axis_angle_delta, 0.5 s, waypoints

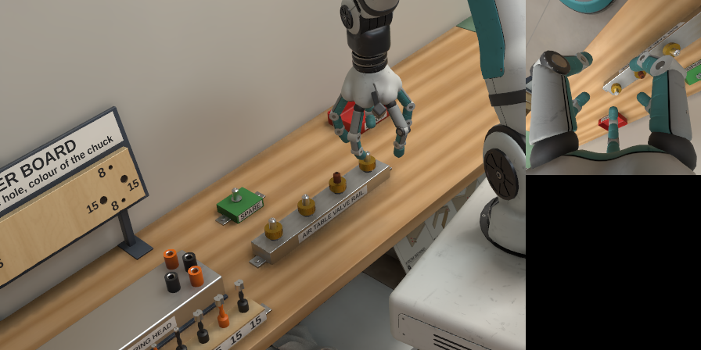R 451 -229 160, -1 0 -100, 96 -27 0, 91, tips 0 -59 147, 48 -16 147, 30 41 147, -30 41 147, -48 -16 147. Camera -255 879 1065, 54 -60 -59, -80 -59 -12

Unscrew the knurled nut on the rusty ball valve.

position: 4.2 1.5 -1.5; rotation: -0.01 0.00 -1.00 56.0; gripper: 6.5; thumb: 0.0 2.0 0.0; index: -1.0 0.3 0.0; middle: -0.6 -0.9 0.0; ring: 0.6 -0.9 0.0; little: 1.0 0.3 0.0
